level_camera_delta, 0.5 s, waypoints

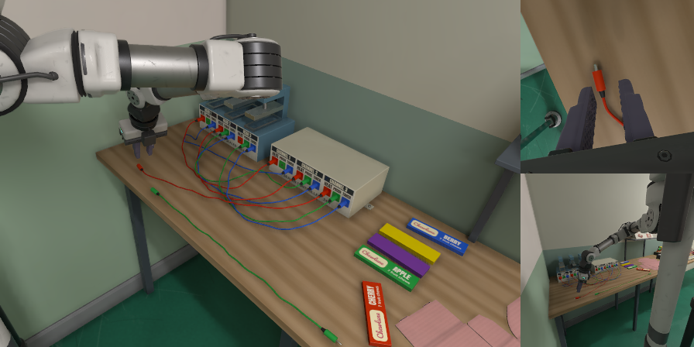R -288 568 875, -19 94 29, 83 0 56, 23. Base. Camera 631, 4 58 82, 100 -6 0

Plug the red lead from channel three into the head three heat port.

R487502504501496501500
